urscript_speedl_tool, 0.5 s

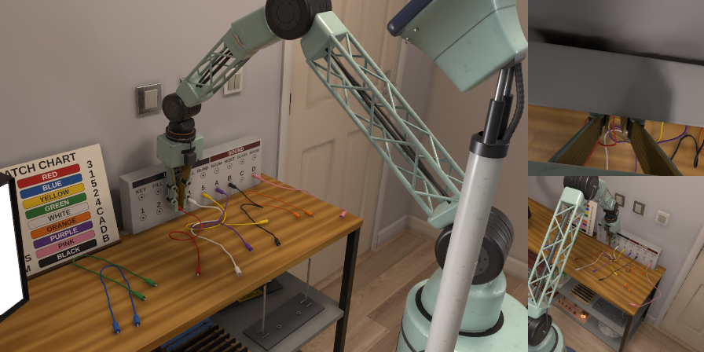R -249 783 1435, -8 99 8, 71 0 71, 18. Camera 849, 2 43 90, 100 -4 0

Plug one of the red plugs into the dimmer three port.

speedl(in_tool([-0.062, 0.000, -0.008, 0.00, 0.00, 0.00]), a=5)
rq_move(228)
